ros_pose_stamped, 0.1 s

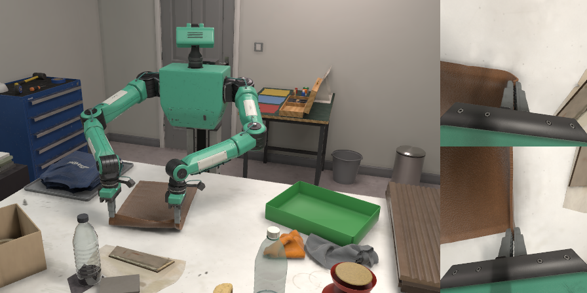R 747 -147 860, 3 1 -100, 99 11 3, 4. L 723 116 857, 3 0 -100, 99 11 3, 3. Base. Camera 2047 571 1687, -91 -20 -35, -22 98 2
right_pose: {position: {x: 0.7469, y: -0.1466, z: 0.8601}, orientation: {x: 0.666, y: 0.746, z: 0.014, w: 0.009}}
right_gripper: {position: 0.0040}
left_pose: {position: {x: 0.7229, y: 0.1164, z: 0.8573}, orientation: {x: 0.667, y: 0.745, z: 0.009, w: 0.012}}
left_gripper: {position: 0.0034}
base: {forward: 0.0000, left: 0.0000, turn_left: 0.000}

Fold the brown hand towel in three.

right_pose: {position: {x: 0.7323, y: -0.1486, z: 0.8765}, orientation: {x: 0.666, y: 0.745, z: 0.017, w: 0.013}}
right_gripper: {position: 0.0063}
left_pose: {position: {x: 0.7086, y: 0.1148, z: 0.8751}, orientation: {x: 0.667, y: 0.745, z: 0.014, w: 0.017}}
left_gripper: {position: 0.0007}
base: {forward: 0.0001, left: 0.0000, turn_left: 0.000}
